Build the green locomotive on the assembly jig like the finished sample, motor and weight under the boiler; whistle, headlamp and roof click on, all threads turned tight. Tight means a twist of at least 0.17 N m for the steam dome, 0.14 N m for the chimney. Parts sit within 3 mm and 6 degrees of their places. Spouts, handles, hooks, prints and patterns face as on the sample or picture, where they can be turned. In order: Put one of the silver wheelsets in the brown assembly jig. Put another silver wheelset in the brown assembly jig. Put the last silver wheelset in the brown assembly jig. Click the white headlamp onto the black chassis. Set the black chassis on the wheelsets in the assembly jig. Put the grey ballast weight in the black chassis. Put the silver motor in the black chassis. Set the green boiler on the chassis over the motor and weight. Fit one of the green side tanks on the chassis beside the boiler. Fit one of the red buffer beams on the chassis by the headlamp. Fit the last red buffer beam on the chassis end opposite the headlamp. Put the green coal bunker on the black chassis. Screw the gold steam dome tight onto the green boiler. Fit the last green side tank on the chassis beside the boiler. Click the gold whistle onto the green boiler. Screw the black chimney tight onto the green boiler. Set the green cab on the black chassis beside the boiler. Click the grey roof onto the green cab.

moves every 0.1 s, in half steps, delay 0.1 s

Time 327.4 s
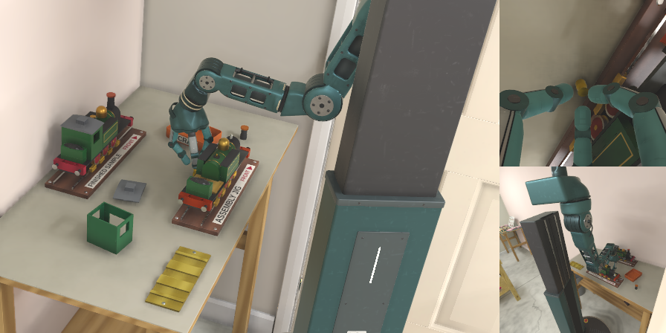C532 R497741643521598494592479467022t500479652i516509652m484509652e567682632

R500500500m499501500
R500502500
R503508500
R506516498
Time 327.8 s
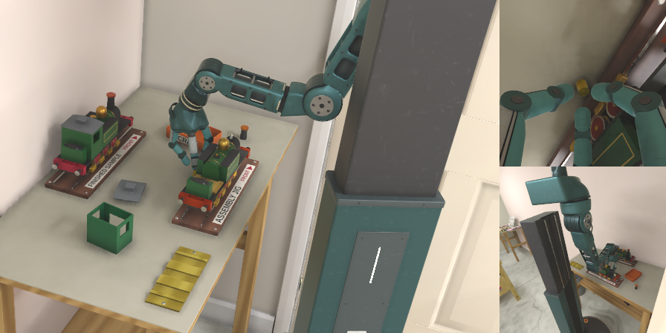C532 R497742643521598494592479467023t500480652i517510652m483510652e567682632

R506520498
R506522498
R504518499
R503516500
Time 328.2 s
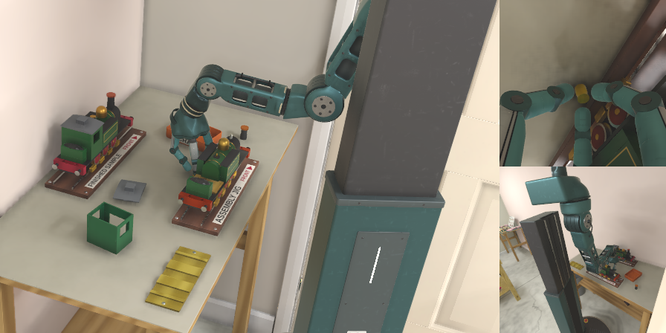C532 R498746642521598494592479467023t500480652i517510652m483510652e568682631

R502508499
hold
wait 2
Rt500505500i496498500m504498500
hold
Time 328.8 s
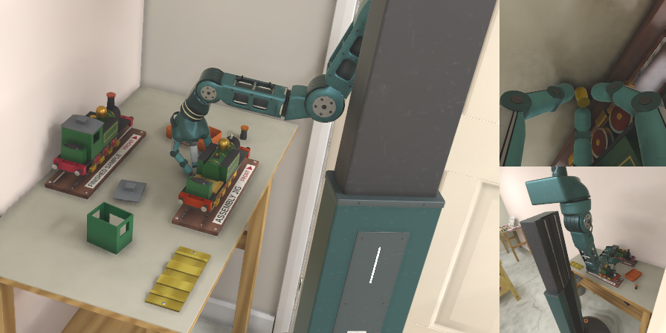C532 R498747642521598494592479467022t500480652i517510652m483510652e568682631

Rt500505500i496497500m504498500
Rt500505500i495497500m504498500
Rt500505500m504498500
Rt500500499i499500500m504497500
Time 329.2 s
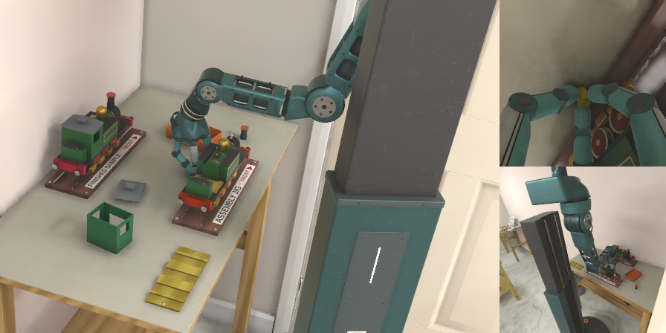C532 R498747642521598494592479467012t500487653i513507653m488507653e568682631

Rt500503498i495497497m505497497
Rt500509495i488493493m510494493
Rt500510495i487492492m511494493
Ri488493493
